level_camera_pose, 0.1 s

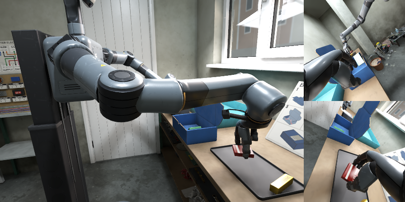R 293 306 505, 0 100 -1, 30 1 95, 50, tips 16 14 123, 27 80 124, 6 80 124, -13 42 57. L 129 265 1005, 5 91 -42, -15 42 89, 33, tips 16 -22 124, 26 -72 125, 6 -72 125, -13 -40 67. Base. Camera 1192, -1 23 97, 100 6 0
R573577376500600499530501595050t500500500i500500500m500500500r500500500 L532566501505591458485542589033t500500500i500500500m500500500r500500500 B500500500

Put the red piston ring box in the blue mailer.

R567573384500600499555501583036t502519497i499490499m500490498
